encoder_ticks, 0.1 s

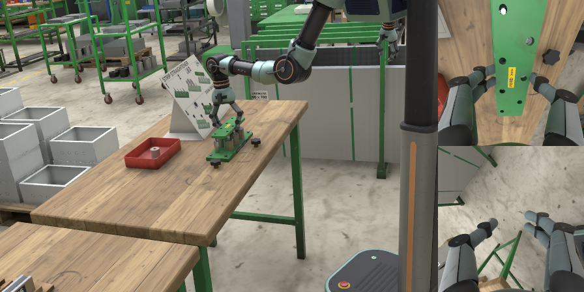R joints -35 81 92 57 -46 -148, 374 -641 152, 21 -28 -94, -94 21 -27, 45, tips 0 -31 145, 12 31 146, -12 30 147. L joints 20 11 75 9 -98 20, 509 319 90, -6 1 -100, -92 -39 5, 52, tips 0 38 145, 12 -30 147, -12 -31 146. Torso joints 916. Base. Camera -785 1577 722, 68 -63 -37, -71 -70 -11
1648,2972,3089,2694,1530,359,45,0,-31,145,12,31,146,-12,30,147,2270,2169,2901,2156,933,2277,52,0,38,145,12,-30,147,-12,-31,146,916,0,0,2048

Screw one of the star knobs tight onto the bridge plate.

1644,2974,3089,2695,1534,360,45,0,-32,145,12,31,146,-12,31,147,2268,2168,2898,2155,938,2277,37,0,10,138,12,-8,141,-12,-8,139,917,0,0,2048
